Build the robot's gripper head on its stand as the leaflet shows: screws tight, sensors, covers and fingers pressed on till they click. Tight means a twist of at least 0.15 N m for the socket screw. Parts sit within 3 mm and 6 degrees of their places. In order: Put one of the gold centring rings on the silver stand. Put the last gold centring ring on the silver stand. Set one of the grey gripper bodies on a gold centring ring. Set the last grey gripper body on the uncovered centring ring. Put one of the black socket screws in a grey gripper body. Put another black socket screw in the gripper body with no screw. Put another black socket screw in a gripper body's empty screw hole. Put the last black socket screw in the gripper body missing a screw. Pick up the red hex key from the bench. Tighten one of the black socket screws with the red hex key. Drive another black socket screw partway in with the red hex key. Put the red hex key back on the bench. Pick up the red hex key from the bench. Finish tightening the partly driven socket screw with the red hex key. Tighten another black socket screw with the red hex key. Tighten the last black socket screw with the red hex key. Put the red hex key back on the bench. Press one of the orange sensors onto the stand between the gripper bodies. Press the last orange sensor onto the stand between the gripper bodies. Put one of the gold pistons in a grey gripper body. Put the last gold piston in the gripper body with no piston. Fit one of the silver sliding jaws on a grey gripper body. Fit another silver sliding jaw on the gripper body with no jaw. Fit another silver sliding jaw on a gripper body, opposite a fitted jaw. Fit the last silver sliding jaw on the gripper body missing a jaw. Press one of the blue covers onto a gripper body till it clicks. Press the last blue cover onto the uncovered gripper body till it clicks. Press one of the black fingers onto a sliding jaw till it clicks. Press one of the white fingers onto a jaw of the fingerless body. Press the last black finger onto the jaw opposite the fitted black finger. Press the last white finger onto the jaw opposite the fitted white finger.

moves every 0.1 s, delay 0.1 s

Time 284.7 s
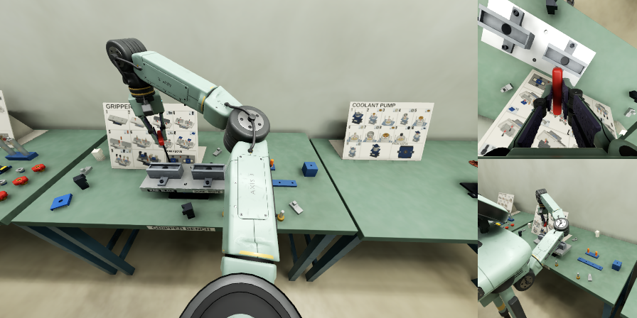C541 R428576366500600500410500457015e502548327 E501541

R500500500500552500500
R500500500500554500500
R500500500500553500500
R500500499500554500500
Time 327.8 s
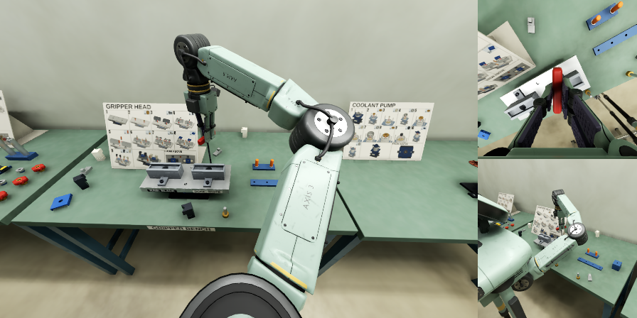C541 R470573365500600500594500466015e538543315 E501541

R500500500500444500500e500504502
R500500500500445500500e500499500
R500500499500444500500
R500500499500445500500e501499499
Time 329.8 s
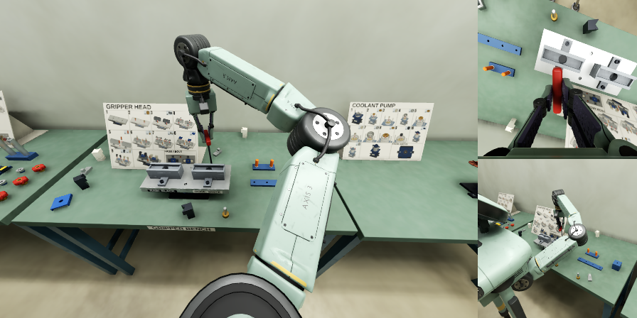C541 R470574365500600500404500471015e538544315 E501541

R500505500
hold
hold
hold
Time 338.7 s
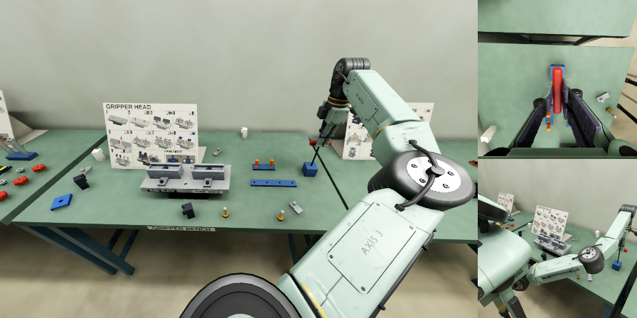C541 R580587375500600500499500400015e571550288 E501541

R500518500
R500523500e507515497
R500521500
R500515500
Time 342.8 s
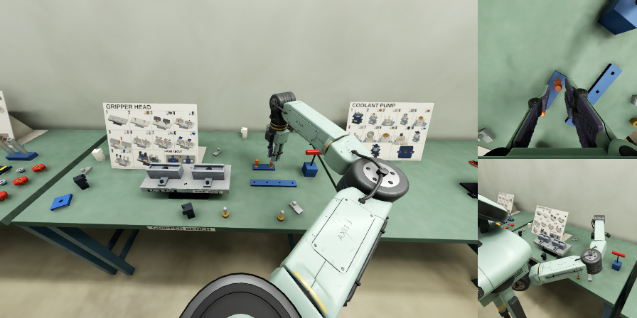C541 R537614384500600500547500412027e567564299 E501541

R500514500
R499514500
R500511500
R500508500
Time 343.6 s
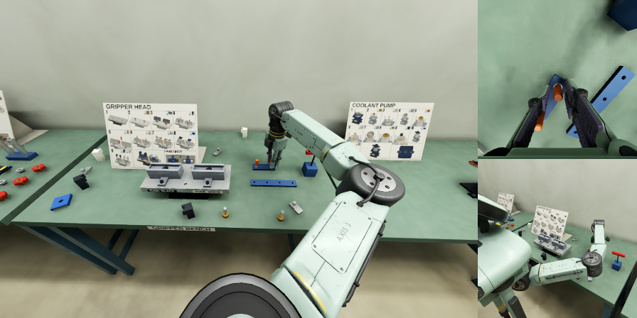C541 R537622384500600500547500412027e567568299 E501541

hold
hold
hold
hold
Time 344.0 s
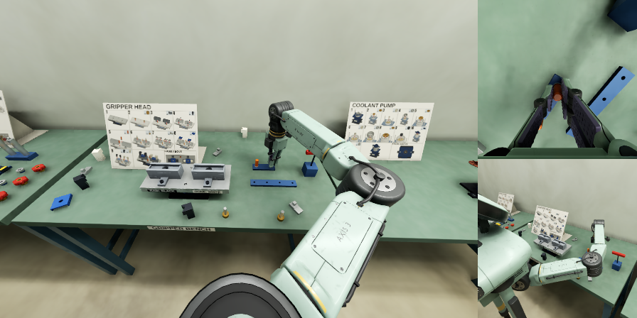C541 R537622384500600500548500412014e567568299 E501541

hold
hold
hold
hold
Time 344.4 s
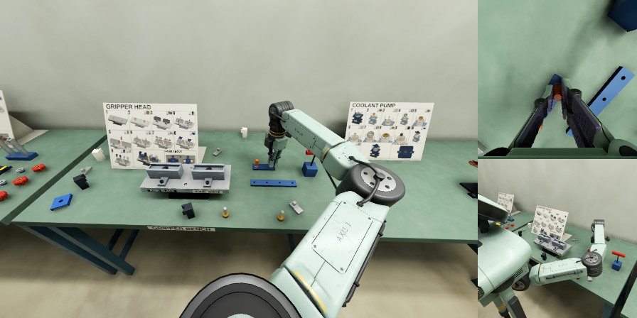C541 R537622384500600500548500412013e567568299 E501541

R500497500
R500493500
R500488500
R500487500
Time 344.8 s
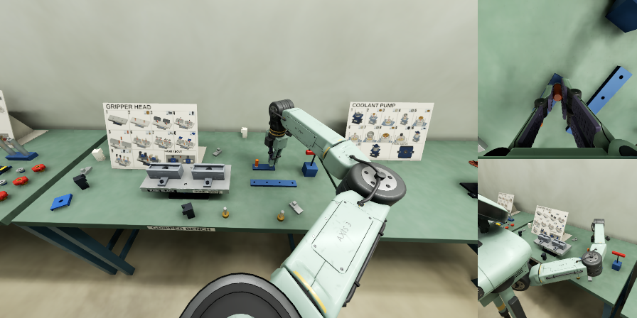C541 R537619384500600500548500412013e567566299 E501541

R500488500
R500492500
hold
hold
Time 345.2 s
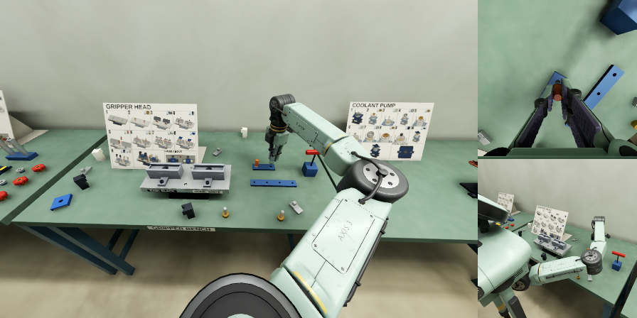C541 R537615384500600500548500412013e567565299 E501541

hold
R495496499
R488491498500498500500
R477485495500496500500
R469482493500495500500e494494505
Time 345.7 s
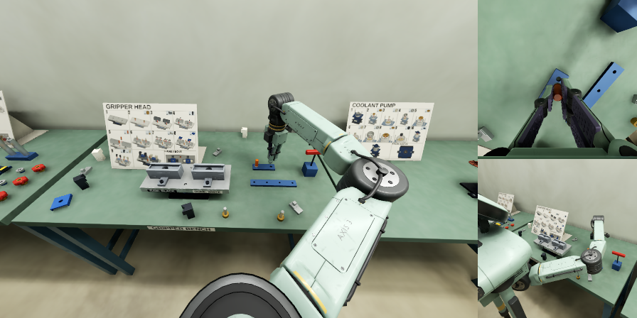C541 R534613383500600500550500413013e566562300 E501541

R460481491500493500500
R452481490500492500500
R448484489499491500500
R447487488499491501500
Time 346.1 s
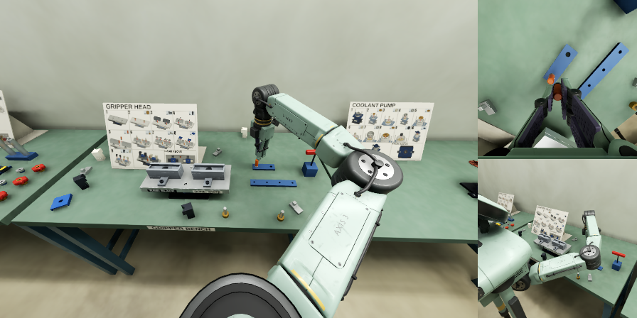C541 R518606380501600501557500418012e563560302 E501541

R448489488500491501500
R447488488500491500500
R447488489500491500500
R447489489500491501500
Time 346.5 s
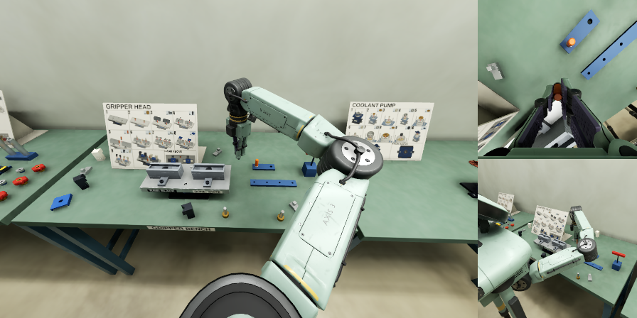C541 R495600375501600500568500426012e555556309 E501541

R447490489500491501500e473497518
R447491488500491500500
R446494488500491500500
R449497489500491500500
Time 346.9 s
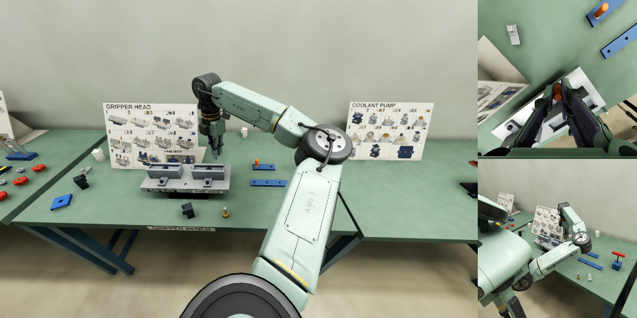C541 R472596370500600500577500436012e542553316 E501541

R455500491500492501500
R463502492500494501500
R475504494500496501500
R486503497
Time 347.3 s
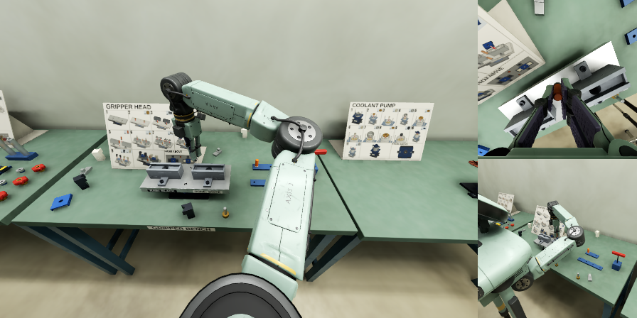C541 R453596366500600500584500446012e530552322 E501541

R495502499500499500500
hold
hold
hold
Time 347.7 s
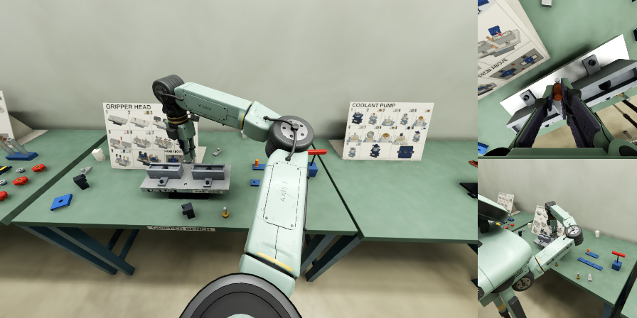C541 R449597365500600500585500447012e527552323 E501541

R500512501
R500522501
R500520501
R500511500
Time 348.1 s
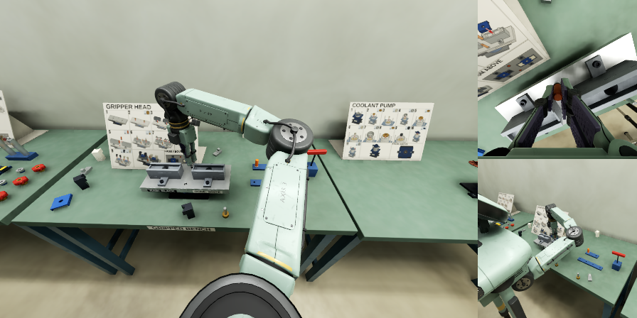C541 R449602365500600500585500448012e528554324 E501541

R500507499
R500506500
R500504500
hold
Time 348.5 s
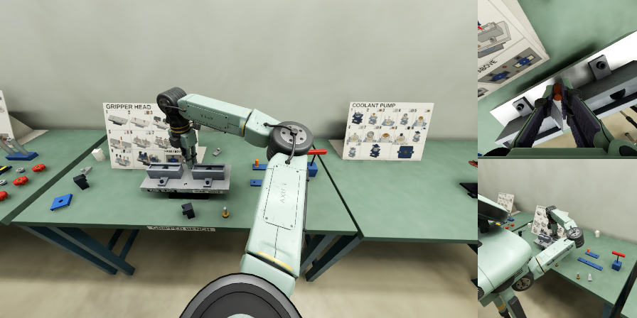C541 R449605365500600500585500447012e528556324 E501541

hold
R500504500
R500506500
R500508500
R500510500
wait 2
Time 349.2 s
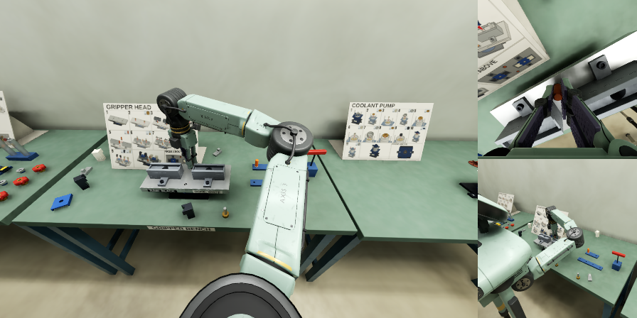C541 R449606366500600501585500447012e528557324 E501541

R501506500
R501503500
R501500500
R501497500
hold
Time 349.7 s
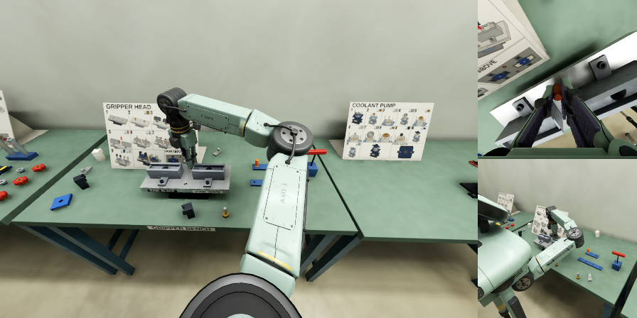C541 R449605365500600500585500447012e529556324 E501541

hold
R500496500500500500511
hold
hold
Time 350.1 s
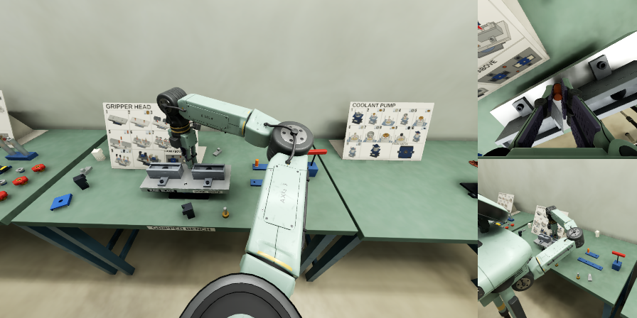C541 R449605365500600500585500447015e529556324 E501541

R500500500
hold
hold
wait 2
R500494500
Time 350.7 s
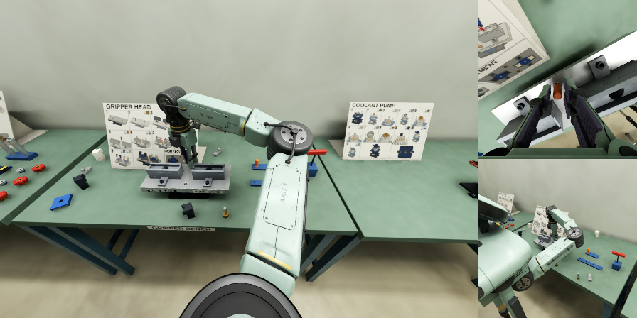C541 R449604365500600500585500447023e528556324 E501541

R501486500
R502474500500499500500e498491498
R504468501500498500505e498489497
R513471504500496500500
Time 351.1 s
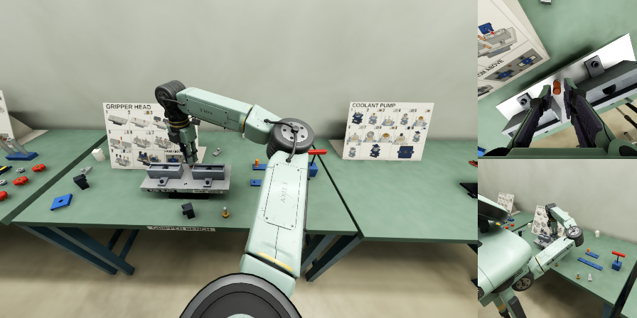C541 R449598365500600500585500448023e528553323 E501541

R524478507500493500500
R536492510499489500500
R545505512499486500500
R549513514500484500500e532506487
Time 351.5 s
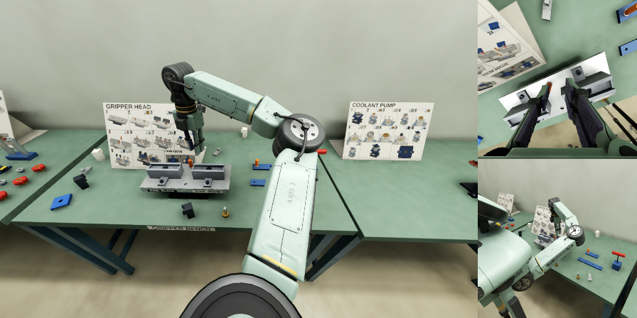C541 R459589368500600500590500457028e533550321 E501541

R551517514500483500500e531502484
R550518513500484499500
R550520514500484499500
R550521514500484500500
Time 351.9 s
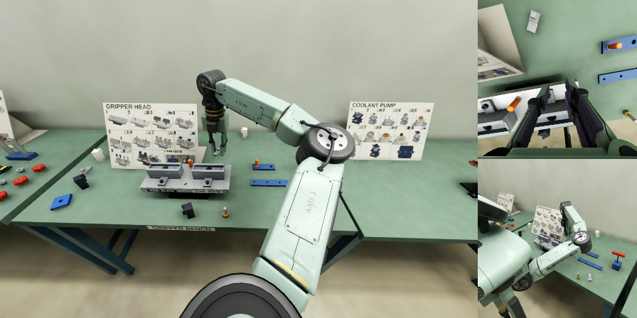C541 R481596374500600500598500480028e546553314 E501541

R550521514500484500500
R549520513501485500500
R549520514501485500500
R544517512500486500500
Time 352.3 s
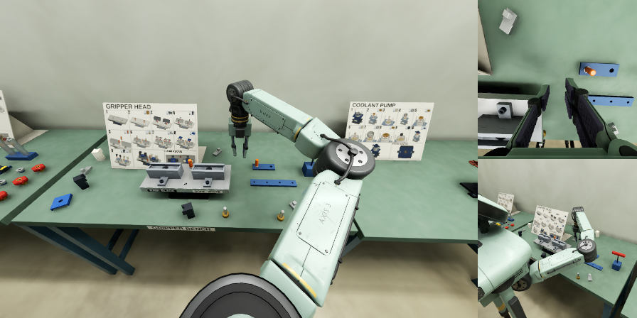C541 R502605380500600500600500504028e556560309 E501541

R536515510500488499500
R524510507500492499500
R516506504500495499500
R507502502
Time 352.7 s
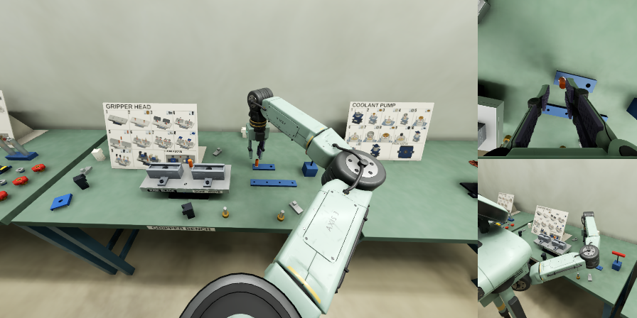C541 R518611384500600500598500521028e560564306 E501541

hold
hold
R500500500
R500501500
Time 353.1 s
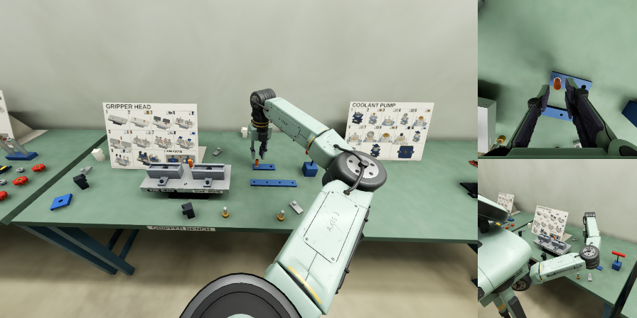C541 R520612385500600500597500523028e561564305 E501541

R500504499
R499509499
R499512500
R499513500
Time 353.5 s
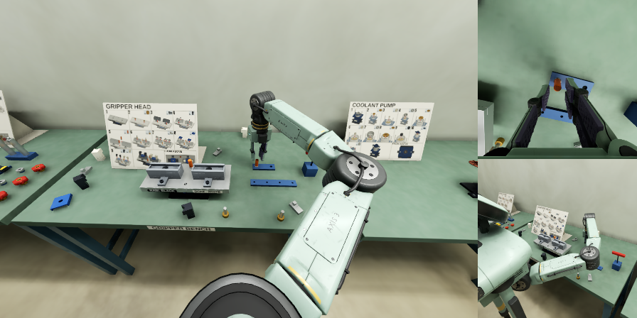C541 R519614384500600500597500523028e561565305 E501541

R500514500
R500514500
R500511500
R500509500
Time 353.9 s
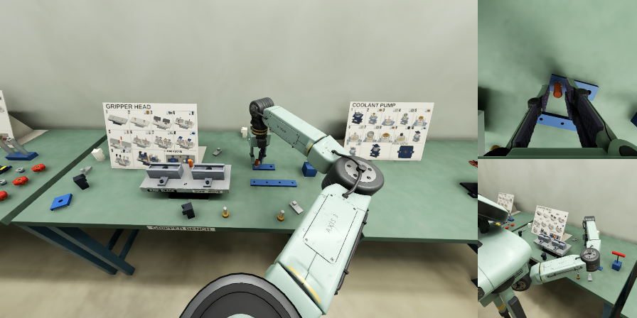C541 R519620384500600500597500523028e562568305 E501541

hold
hold
R500500500500500500472
hold
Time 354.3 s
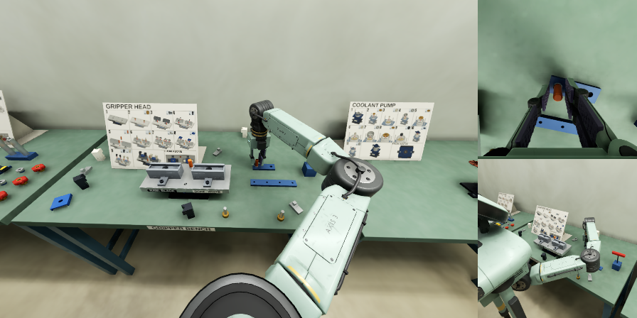C541 R519622384500600500597500523028e562569305 E501541

hold
hold
hold
hold
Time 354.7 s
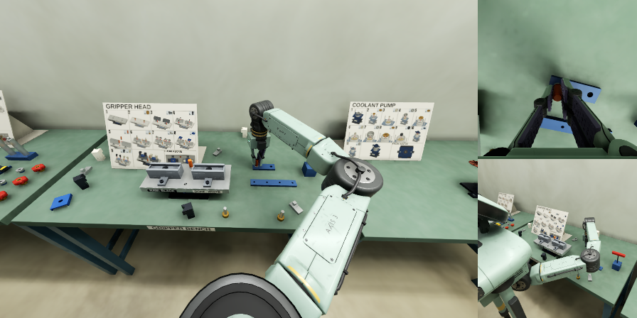C541 R519622384500600500597500523013e562569305 E501541

hold
hold
R500499500
R500496500
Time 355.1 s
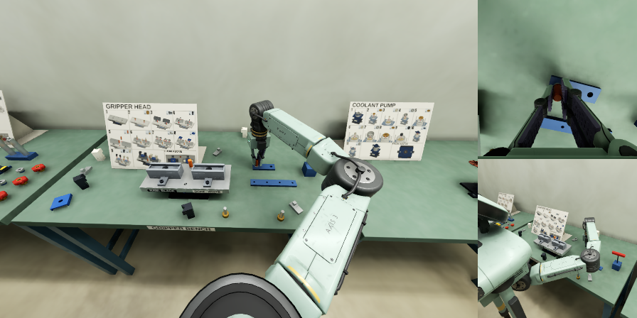C541 R519622384500600500597500523013e562569305 E501541

R500493500
R500489500
R500487500
R500488500
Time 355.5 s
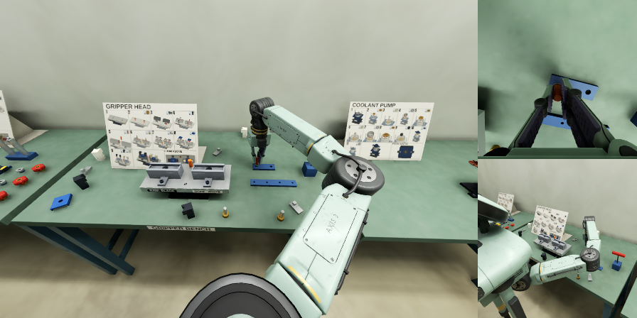C541 R520617384500600500597500523013e562567305 E501541

R500492500
R500496500
hold
hold
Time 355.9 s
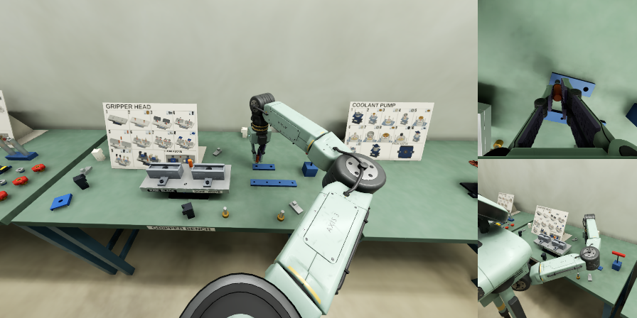C541 R520615384500600500597500523013e561566305 E501541

R495496497500499500500
R489492494500497500500
R480485488500495500500
R472480483500494500500
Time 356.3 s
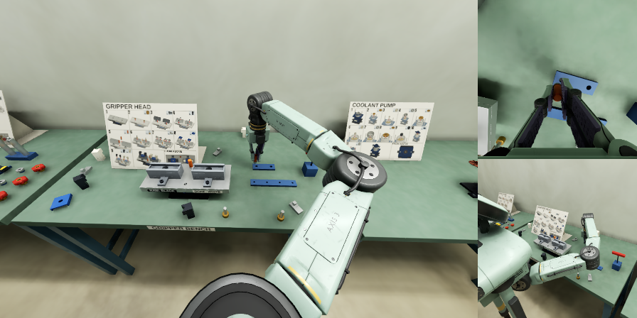C541 R516613383500600500597500526013e561565305 E501541

R465474479499493500500
R461471477499492500500e490474502
R459470476499491500500e488471502
R459470476499491501500
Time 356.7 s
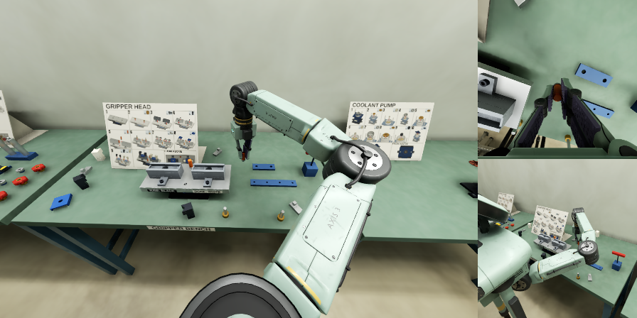C541 R501602373501600500593499536013e559557306 E501541

R458472476498491501500
R458476475498491500500
R456481474499491500500
R454487473499490500500
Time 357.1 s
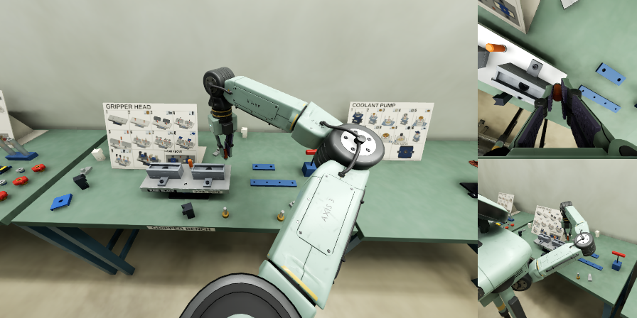C541 R480590361501600498587500550013e550548309 E501541

R454493473499490500500
R453498472499490500500
R453502472499491500500
R456507474499491500500
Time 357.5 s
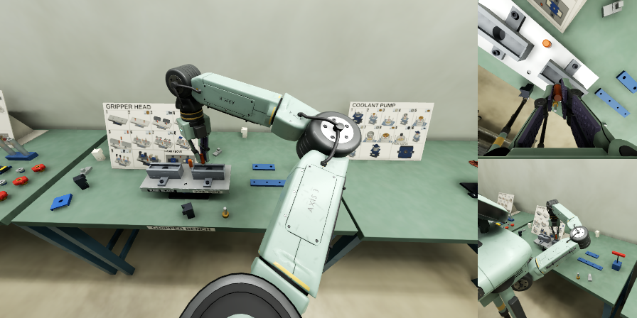C541 R463588351502600498579500561013e543545313 E501541

R466513480499493500500
R476518486499495501500
R487517493500497501500
R494513496
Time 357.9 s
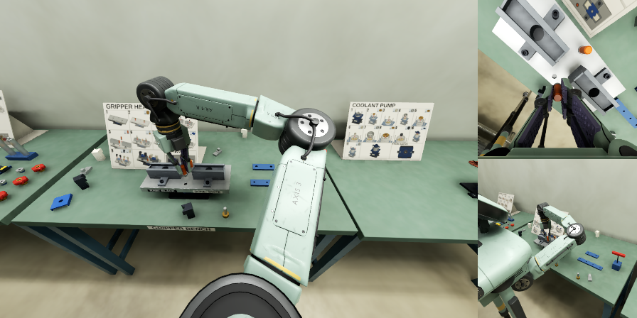C541 R449594343502600497573501568013e534546318 E501541

R498506498
hold
R500500501
hold
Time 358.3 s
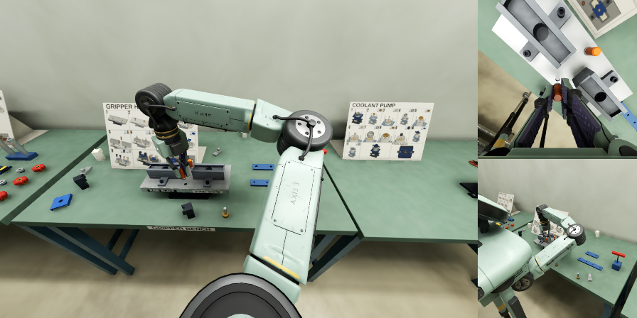C541 R448596342502600497573500569013e533547319 E501541

hold
hold
R500506500501500501500
R499512501502500502500
R499515501
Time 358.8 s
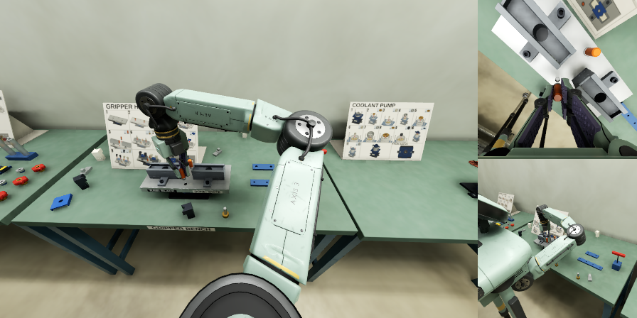C541 R448597343502600498573500568013e534548319 E501541

R499514500502500501500
R500512500
R500508500
R500507500
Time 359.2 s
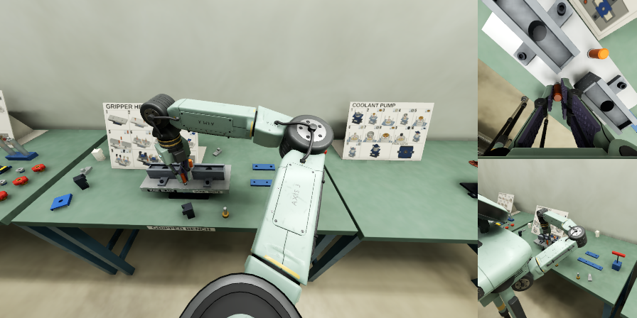C541 R448603343500600500573500569013e535550319 E501541

R500506500
R500504500
hold
hold
